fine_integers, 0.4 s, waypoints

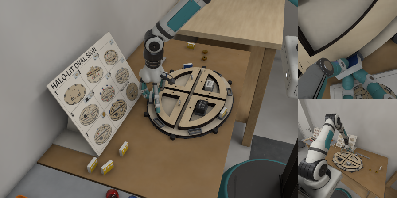R 645 133 44, 6 -5 -100, 98 17 5, 13, tips 0 -11 148, 112 -36 129, 9 14 147, -9 14 148, -112 -36 129. Base. Camera 380 1117 786, 22 -77 -60, -96 -27 -1
64461,13300,4350,19715,23495,-30,1302,0,-1053,14816,11244,-3621,12944,927,1391,14732,-882,1370,14790,-11236,-3648,12929,0,0,0

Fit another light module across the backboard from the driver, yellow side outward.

64509,13309,4092,19712,23498,-29,3165,0,-2335,14536,11252,-3619,12937,1474,1989,14721,-1450,1937,14779,-11242,-3646,12923,11,-3,2
